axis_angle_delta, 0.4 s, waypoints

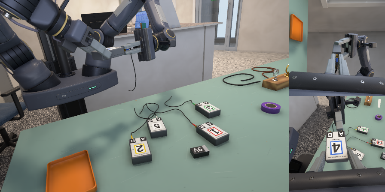R 505 2 278, -16 74 -66, 98 21 0, 54. L 501 93 272, 21 -98 0, -10 -2 100, 7. Camera 1022 -207 362, -76 52 -40, 59 80 -9

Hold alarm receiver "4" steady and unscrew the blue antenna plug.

right position: 0.0 0.0 0.0; rotation: -0.89 -0.04 -0.46 0.2; gripper: 4.4
left position: 0.0 0.2 0.1; rotation: -0.21 0.98 0.00 35.4; gripper: 0.0
